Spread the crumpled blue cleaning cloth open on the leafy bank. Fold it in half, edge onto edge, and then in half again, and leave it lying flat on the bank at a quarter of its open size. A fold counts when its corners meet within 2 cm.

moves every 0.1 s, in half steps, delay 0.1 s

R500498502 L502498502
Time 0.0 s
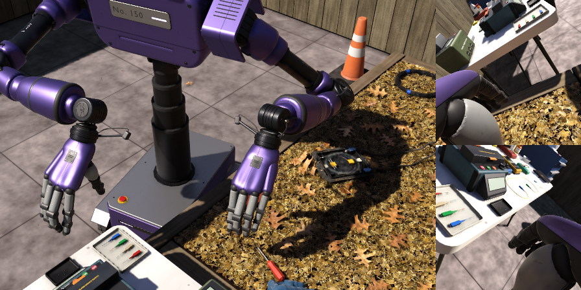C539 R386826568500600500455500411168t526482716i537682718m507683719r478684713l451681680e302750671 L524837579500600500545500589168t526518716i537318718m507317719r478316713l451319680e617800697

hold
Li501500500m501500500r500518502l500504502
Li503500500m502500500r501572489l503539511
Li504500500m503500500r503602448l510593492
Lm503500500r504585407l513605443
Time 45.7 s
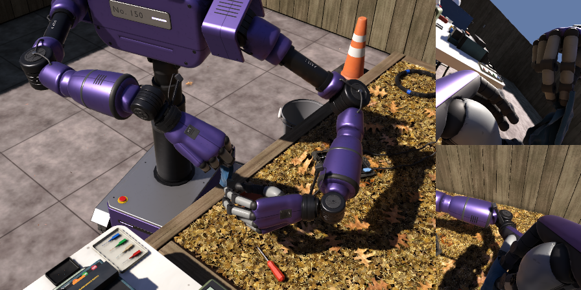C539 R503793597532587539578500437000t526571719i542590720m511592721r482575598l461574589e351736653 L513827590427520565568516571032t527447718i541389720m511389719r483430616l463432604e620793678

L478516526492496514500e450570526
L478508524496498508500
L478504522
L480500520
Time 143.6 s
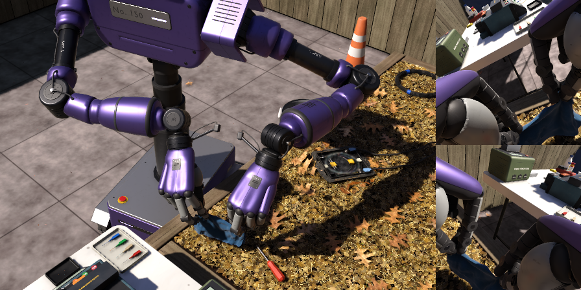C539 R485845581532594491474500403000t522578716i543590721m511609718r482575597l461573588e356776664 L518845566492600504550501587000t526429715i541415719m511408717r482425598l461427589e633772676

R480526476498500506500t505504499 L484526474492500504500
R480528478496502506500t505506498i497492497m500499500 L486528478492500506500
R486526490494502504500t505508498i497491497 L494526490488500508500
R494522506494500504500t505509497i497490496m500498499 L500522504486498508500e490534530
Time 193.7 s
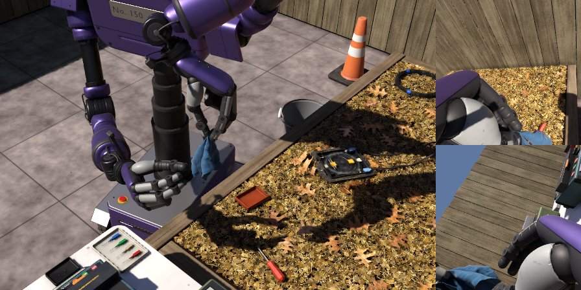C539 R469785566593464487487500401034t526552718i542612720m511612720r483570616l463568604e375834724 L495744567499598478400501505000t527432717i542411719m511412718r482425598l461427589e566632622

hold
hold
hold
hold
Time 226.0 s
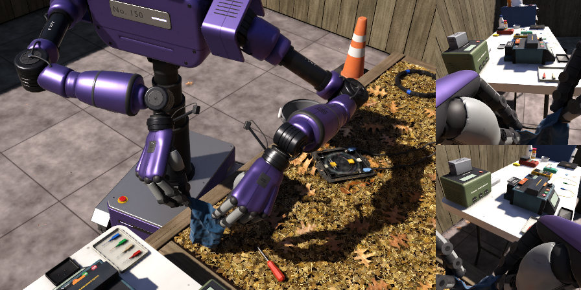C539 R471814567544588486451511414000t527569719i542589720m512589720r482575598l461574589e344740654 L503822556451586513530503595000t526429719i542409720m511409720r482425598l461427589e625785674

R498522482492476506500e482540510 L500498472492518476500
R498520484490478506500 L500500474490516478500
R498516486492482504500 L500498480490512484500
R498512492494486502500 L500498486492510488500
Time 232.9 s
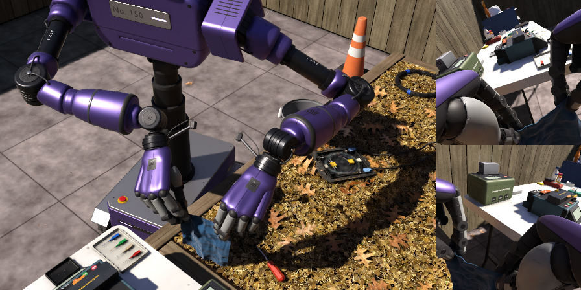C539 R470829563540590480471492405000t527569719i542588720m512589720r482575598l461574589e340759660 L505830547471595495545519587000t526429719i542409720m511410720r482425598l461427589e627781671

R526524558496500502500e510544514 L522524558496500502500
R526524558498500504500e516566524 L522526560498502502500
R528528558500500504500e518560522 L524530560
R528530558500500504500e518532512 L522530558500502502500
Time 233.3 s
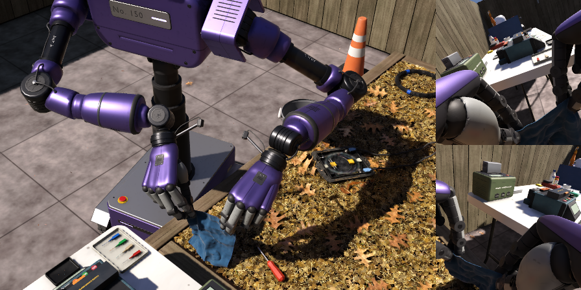C539 R474835574538589477469488406000t527569719i542588720m512589720r482575598l461574589e342770663 L510835558468594488543526586000t526429719i542409720m511410720r482425598l461427589e626787692

R526534554498500506500e516502498 L522534554
R526534554e518484490 L522538556500502500500
R524536552502500504500e518480488 L522540554500500500500
R522538550502500504500e520482490 L522540552500500502500
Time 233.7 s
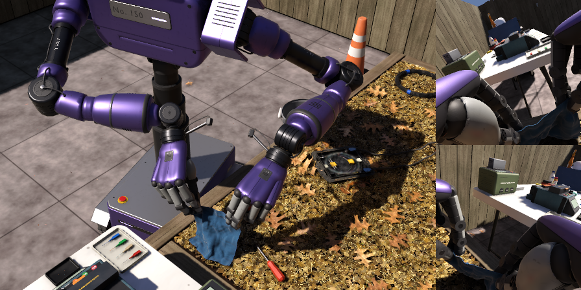C539 R481843587536590474469485406000t527569719i542588720m512589720r482575598l461574589e348771663 L516843571467593485543529585000t526429719i542409720m511410720r482425598l461427589e625786714

R522542550504498504500e522486492 L520542550500502502500
R522540548504498504500e522490494 L520544548500502502500
R518538544e522490494 L520544548500500502500
R518538542504500504500e522496496 L520540544498500502500
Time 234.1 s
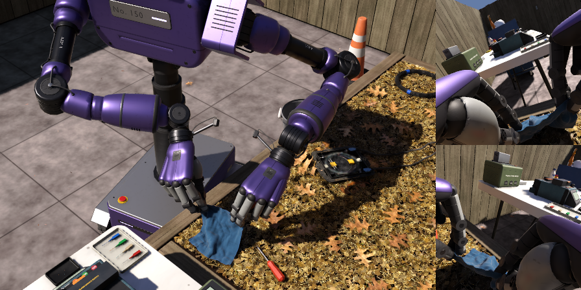C539 R484851596534590474469485406000t527569719i542588720m512589720r482575598l461574589e353770662 L520851580465592484543531585000t526429719i542409720m511410720r482425598l461427589e625782723

R518536538504500506500e524502500 L518538542
R518534538e522504502 L516538540500502500500
R516530534502500504500e518504502 L514532534500502502500
R512526528502500504500e514506502 L514528528500500502500
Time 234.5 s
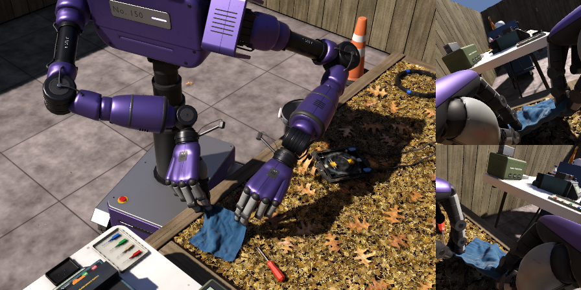C539 R488859604532591475469485406000t527569719i542588720m512589720r482575598l461574589e359770662 L523859589464592481542534584000t526429719i542409720m511410720r482425598l461427589e626776732

R510518520 L510520520
R506510512 L506512514
R502504508502498502500 L504504508
hold
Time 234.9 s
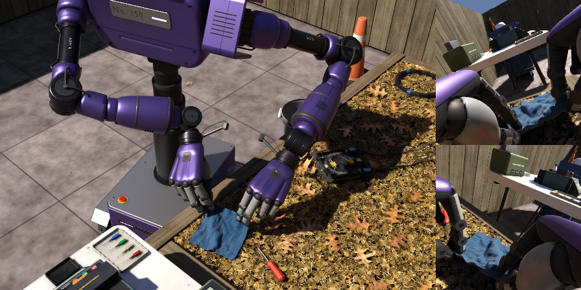C539 R490864608531592476469485406000t527569719i542588720m512589720r482575598l461574589e363771662 L525864593463591481542535584000t526429719i542409720m511410720r482425598l461427589e628772733

L502498502500502500500
hold
hold
hold
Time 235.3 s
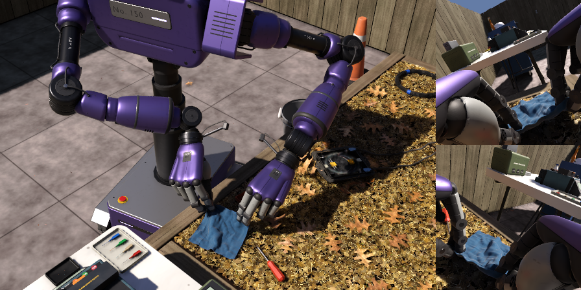C539 R490864609530592476470486406000t527569719i542588720m512589720r482575598l461574589e363771662 L525864593463591481543534584000t526429719i542409720m511410720r482425598l461427589e629770732

hold
hold
R500500500 L504500500
hold
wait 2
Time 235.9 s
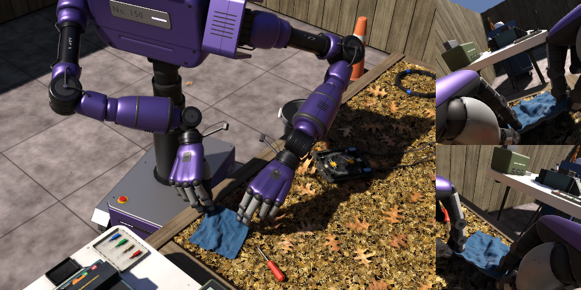C539 R490864609530592477470486406000t527569719i542588720m512589720r482575598l461574589e363771662 L525864593463591481543534584000t526429719i542409720m511410720r482425598l461427589e630770731

hold
hold
hold
hold
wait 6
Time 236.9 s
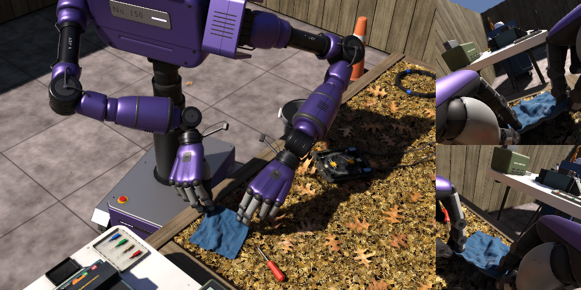C539 R490864609530592476470486406000t527569719i542588720m512589720r482575598l461574589e363771662 L525864593463591481543534584000t526429719i542409720m511410720r482425598l461427589e630770732

hold
hold
hold
hold
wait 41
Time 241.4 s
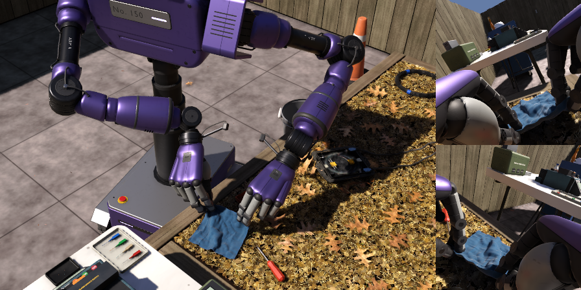C539 R490864609530592476470486406000t527569719i542588720m512589720r482575598l461574589e363771662 L525864593463591481543534584000t526429719i542409720m511410720r482425598l461427589e630770732

hold
hold
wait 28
R500496498502500500500 L500494498504500498500
R498492494506500498500e478514506 L498490492508500496500
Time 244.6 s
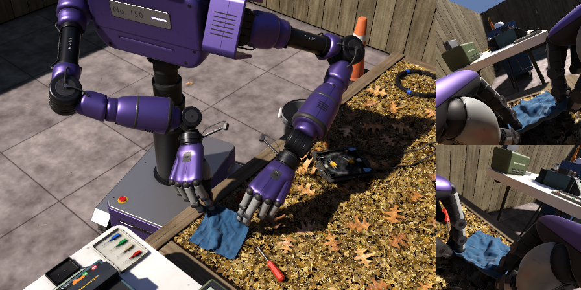C539 R490864609530592477470486406000t527569719i542588720m512589720r482575598l461574589e363771662 L525864593464591482543534584000t526429719i542409720m511410720r482425598l461427589e629771732

R494486484510500498500e466526512 L494484482514502492500
R488482478512500496500e460534516 L490480474520502490500
R488478468514500494500e458534518 L486476464526502486500
R486480464518502492500e460538520 L482476458530502482500
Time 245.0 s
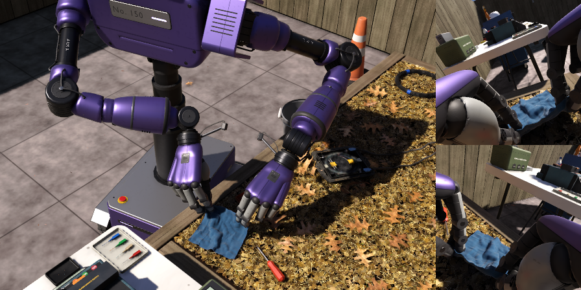C539 R489862606531593483470493405000t527569719i542588720m512589720r482575598l461574589e359775664 L524862590468594492544523587000t526429719i542409720m511410720r482425598l461427589e627778727

R482484458518502490500e466538522 L482480452530502482500
R480490458518502490500e470538524 L482486452528502482500
R482494460516502490500e478526516 L480488456526502484500
R482498464516504490500e482510506 L480492458524500486500
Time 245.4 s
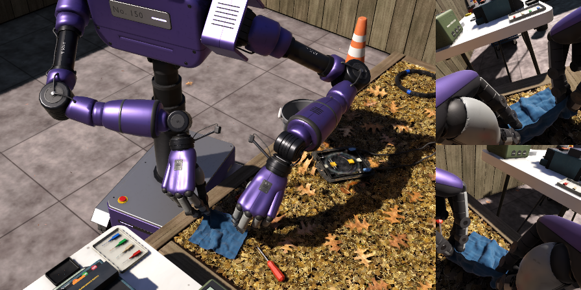C539 R486858598536593498469510405000t527569719i542588720m512589720r482575598l461574589e354782668 L521859582480597515547496588000t526429719i542409720m511410720r482425598l461427589e631779695

R484502466514504490500e486502502 L484498462520500488500
R488502472512502492500e490500502 L488500470514500492500
R490502480510502494500e496502502 L490502478510500494500
R492502482510504494500 L488504480510500496500e482466406
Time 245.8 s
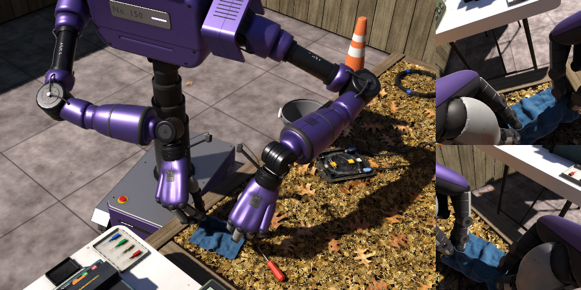C539 R482859591543590511469526408000t527569719i542588720m512589720r482575598l461574589e351782668 L517859574491593535546473585000t527429719i542409720m511410720r482425598l461427589e630768659

R492504482510504494500 L494506480510498494500e482468416
R492508482510502496500 L498506482508498496500e474498438
R494506486508502496500 L496506486506498498500e470526458
R494504488508502496500 L492508486506498498500e464548466
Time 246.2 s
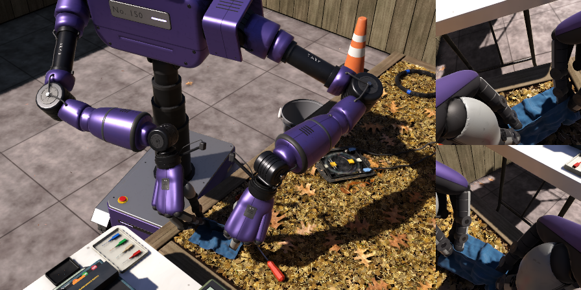C539 R481860587547587518469535412000t527569719i542588720m512589720r482575598l461574589e352782668 L516860570497590544544461581000t527429719i542409720m511410720r482425598l461427589e626763645

R492506486508502496500 L492508486506498496500e458558468
R492508484510502496500 L492508484508500496500e448568466
R492512482514502494500 L490512480510500494500e436582462
R490514478516502494500e520490494 L488516478514500492500e422590456
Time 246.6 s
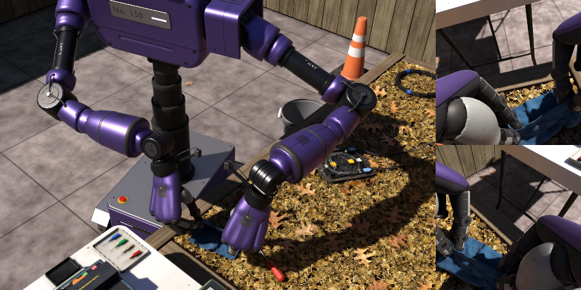C539 R480862584550583525470544415000t527569719i542588720m512589720r482575598l461574589e354782668 L515862566500586551541453578000t527429719i542409720m511410720r482425598l461427589e617774639

R488518476516502494500e522480488 L486518478516500492500e416582452
R490514476514500494500e526478488 L488516478514500492500e420562448
R490512482512500496500e528484490 L490514482510500492500
R492508488508502498500 L492510488506500494500
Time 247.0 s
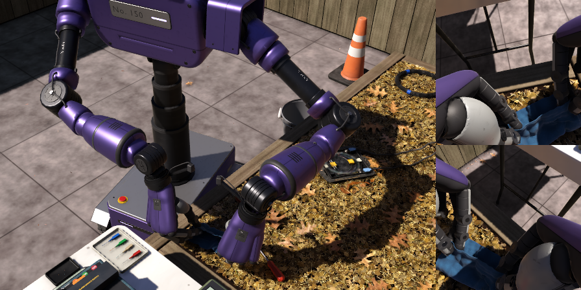C539 R478865581554577535473555421000t527569719i542588720m512589720r482575598l461574589e358778666 L513865563504579561538442572000t527429719i542409720m511410720r482425598l461427589e607784632

R496502496 L496502494502500498500
R500498500 L500498500
L502498502496500500500
L502500502
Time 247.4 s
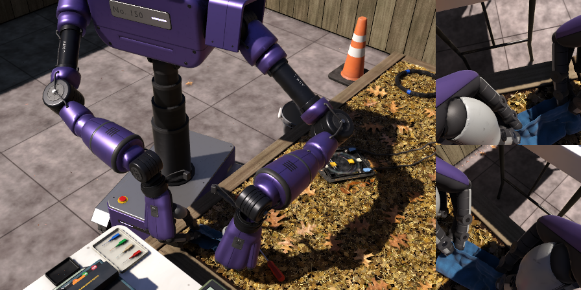C539 R477866579555574538473559424000t527569719i542588720m512589720r482575598l461574589e360777665 L511866561506576565537438569000t527429719i542409720m511410720r482425598l461427589e602787628

R500498502500500500500
hold
hold
R500498504
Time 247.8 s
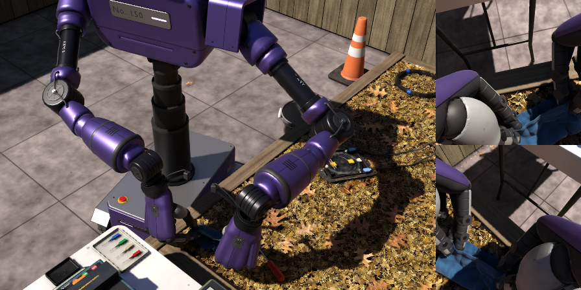C539 R477866578555574538473559424000t527569719i542588720m512589720r482575598l461574589e360777665 L511866561507577564537439570000t527429719i542409720m511410720r482425598l461427589e602786629

hold
hold
hold
hold
R500498502
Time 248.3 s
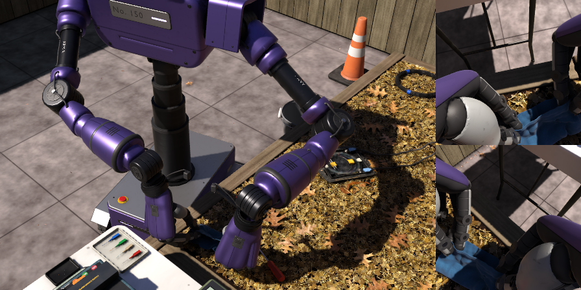C539 R477867579555574538473559424000t527569719i542588720m512589720r482575598l461574589e359777665 L511866561507577564537439570000t527429719i542409720m511410720r482425598l461427589e602786629

hold
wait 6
R498500500 L500500500
R498500496 L500500496
R498500494 L500500494
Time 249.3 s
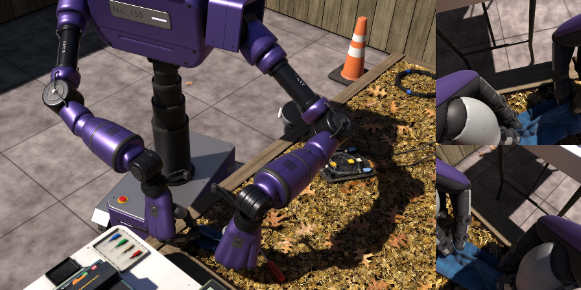C539 R477867578555574538473559424000t527569719i542588720m512589720r482575598l461574589e360777665 L511867560507577564537439570000t527429719i542409720m511410720r482425598l461427589e602787629

R498498496 L500500494
R498498500
hold
hold
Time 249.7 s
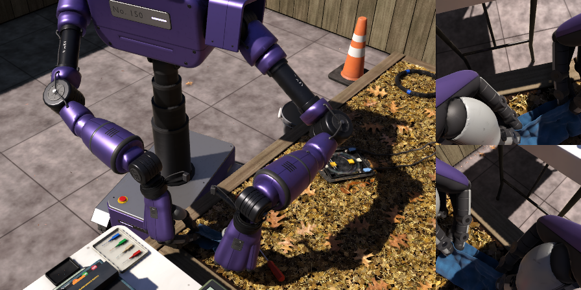C539 R477867577555574538473559424000t527569719i542588720m512589720r482575598l461574589e360777665 L511867559507577564537438570000t527429719i542409720m511410720r482425598l461427589e601787628

hold
Rt501520493 Li497510496
Rt501513495i499497498m499497497r500499503l501499503 Lt501488495i498504498m499503497r500501503l501501503
R500496502498500500500t500498498i500511501m500510499r500499507l502497508 L502496502t500503498i499492499m500491498r500501507l502503509
R500494502496500502500t500488499i499510498m500517499r500496514l502494510 Lt500514499i498493497m500484499r501506512l501503509
R500492502496500502500t499484500i499518500m500518500r500498507l501497510 L500494500498500502500t500517500i500484500m500483501r500503513l500502505
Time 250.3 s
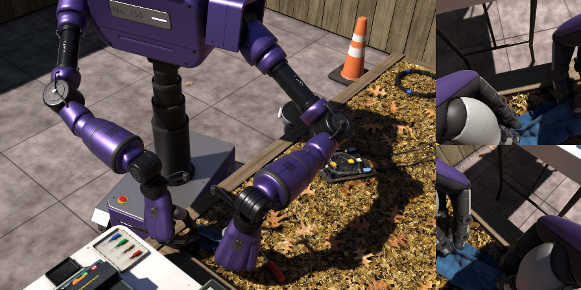C539 R477867577555575538473558424000t527570717i542591720m511591719r482574602l462572592e360777665 L511867559507577564537439570000t526428717i541407720m511407719r482426602l462428593e601787628

R502492500496500502500t499488501i500513500r500499504l500499507 L500492500496500502500m500490501l500501503
R498492498494500502500i501508501m500504501r500500504l501500503 L500492498494500502500t500505500r500500504l500500503
R498490496490500502500r500500504l501500503 L498492496492500504500i500498500r500500502l501500503
R496486492488500504500t500501500m500499500r500500503 L496488494490500506500l501500503
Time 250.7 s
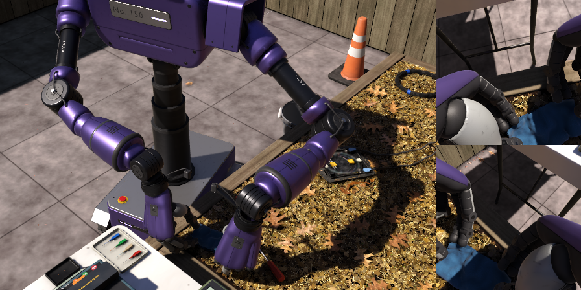C539 R476866577554577535472555421028t526555718i541608719m511609719r483572611l462568603e358776664 L511866558506578562538441571027t526445717i541392719m511391719r483429614l462430600e602786629

R496484492486500506500r500499502 L498484492486500508500
R496476492480500508500 L500478490482500510500l501501502
R496472496476500508500 L500472494480500512500
R496468502474498508500r500499501 L498466498476502512500l501501502
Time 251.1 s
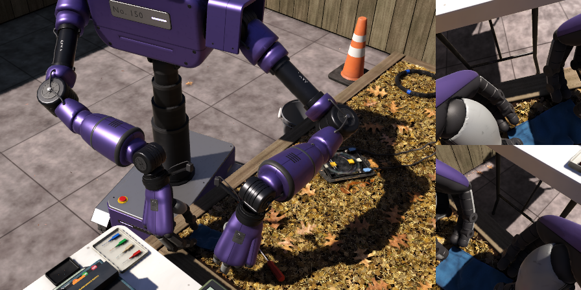C539 R475862573550584522469541414026t526556718i542608719m511608719r483571615l463568605e352774664 L509862555501586552542453578027t526445717i541391719m511391719r483430616l463431603e609782635

R494468506476498508500 L500466502476506512500
R490472512480496506500 L496472504480514510500
R488480518484492502500 L494478502486522508500
R482488522490490498500 L492486504490528504500
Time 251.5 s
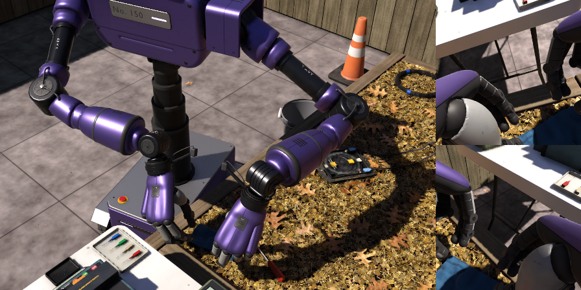C539 R473857573545589508468524409026t526556718i542608719m511608719r483570616l463568605e347772663 L508857554497593537549469582027t526445717i541391719m511391719r483430616l463432604e616778641

R476492524494490496500 L492486504490532502500
R476492524496490496500 L490486506490534502500
R478490526494490496500e450516520 L490486504490534504500
R476492526494488496500 L490488504490534506500
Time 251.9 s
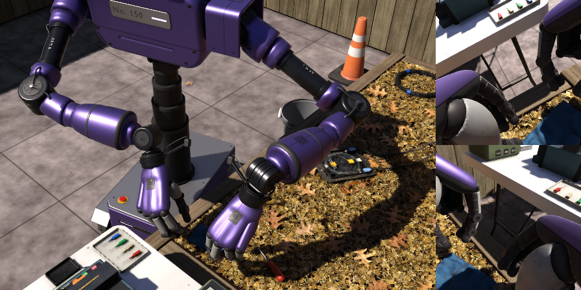C539 R469854577546589503474517405026t526556718i542608719m511608719r483570616l463568605e336773666 L506854554503596529568477569027t526445717i541391719m511391719r483430616l463432604e617776640

R476492526494488496500 L492488504490534506500
R476492524496490494500 L492486504490532506500
R478492526496490494500 L492488504490532506500
R476494526494490496500 L492488506492532508500
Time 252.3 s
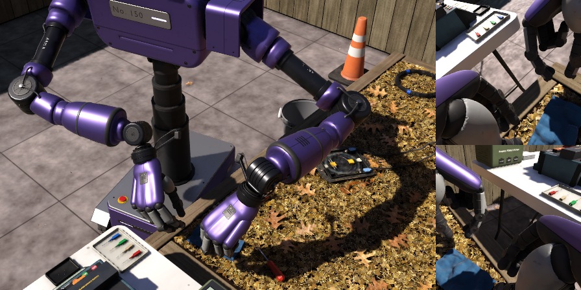C539 R464852582548588501482511402026t526556718i542608719m511608719r483570616l463568605e326775670 L504852554507598520585484550027t526445717i541391719m511391719r483430616l463432604e616775638

R476494526494488496500 L492490506492532508500
R476496526496488494500 L492490504492532508500
R476496524496490494500 L492492504494532506500
R472500524496490494500 L492494504496532504500
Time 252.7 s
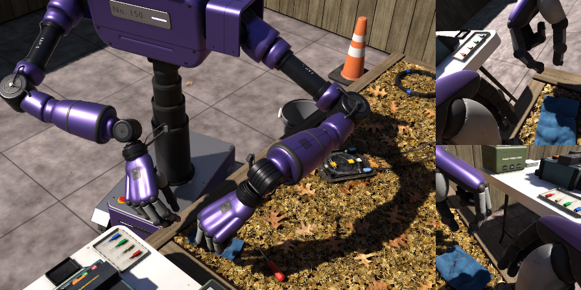C539 R459850587551586500490506401026t526556718i542608719m511608719r483570616l463568605e315776675 L502850554506599511596492527027t526445717i541391719m511391719r483430616l463432604e616775637

R472502526498490494500 L492496504496534504500
R472504526500490494500 L490496504496534504500
R472504524500490494500 L492498504496534504500
R472504524500490492500 L492498504498532504500
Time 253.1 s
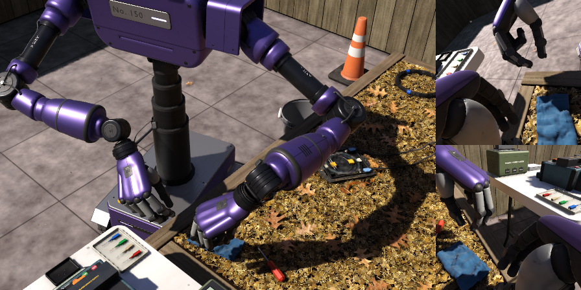C539 R453851592554584501497503400026t526556718i542608719m511608719r483570616l463568605e305777680 L499849554505600505600495501027t526445717i541391719m511391719r483430616l463432604e611778633

R470506524500490492500 L492498504498532504500
R470504524498490494500 L490498504498534504500
R472502524498490494500 L490500504498532504500
R474504522500490494500 L492498504498528502500
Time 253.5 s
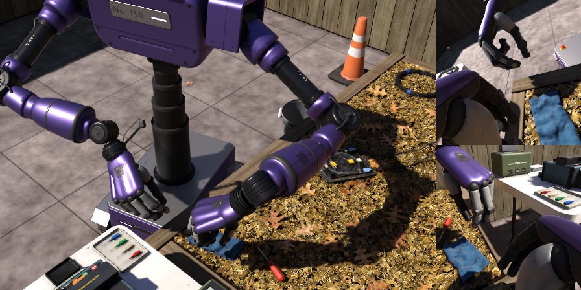C539 R447851597558581503504501400026t526556718i542608719m511608719r483570616l463568605e296777687 L497849554502600502597499475027t526445717i541391719m511391719r483430616l463432604e605781628

R478504520500492494500 L494498504498524502500
R486502516 L496498502498518502500
R492502512502496498500 L498500502500510500500
L500498502500504500500
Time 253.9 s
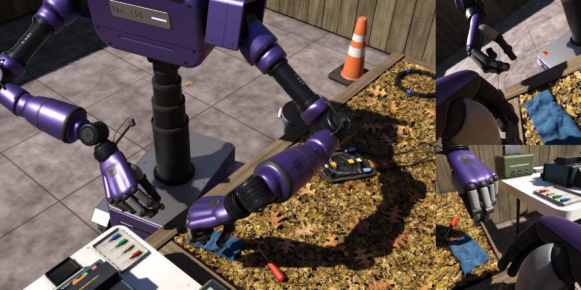C539 R442852601561579505509499400026t526556718i542608719m511608719r483570616l463568605e289777692 L495849554500600500590500456027t526445717i541391719m511391719r483430616l463432604e601784624

hold
hold
hold
hold
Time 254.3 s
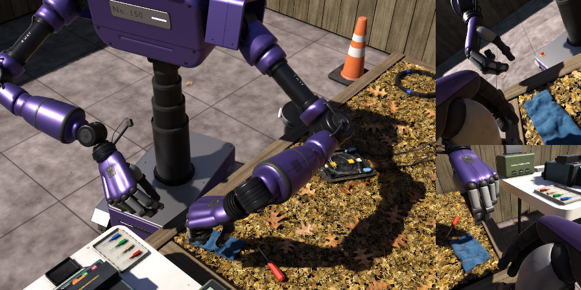C539 R442852602562578507511500401026t526556718i542608719m511608719r483570616l463568605e288775691 L495849554500600500589500455027t526445717i541391719m511391719r483430616l463432604e600784624

hold
hold
R502500504
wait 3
L502504510t500507500i500493500m500493500
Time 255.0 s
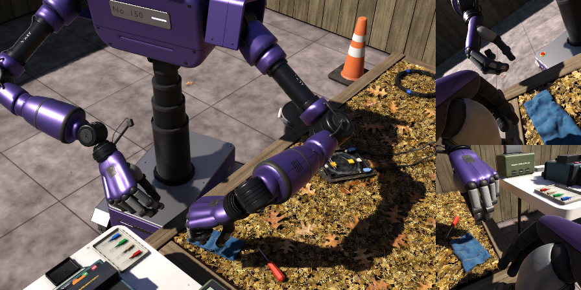C539 R442852602561579507511500401026t526556718i542608719m511608719r483570616l463568605e289776691 L495849554500600500589500455027t526445717i541391719m511391719r483430616l463432604e600784624

L504510520
L508518534
L510524546m500498500
L512534560
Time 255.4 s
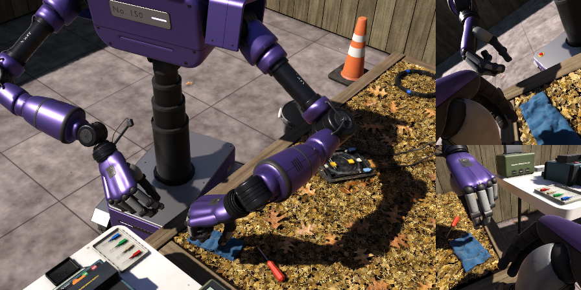C539 R442852602561579507511500401026t526556718i542608719m511608719r483570616l463568605e289775691 L496853561500600500589500455041t526452717i541385719m511384719r483430616l463432604e604783628

L514540566
L512540562
L512538550
L508536534
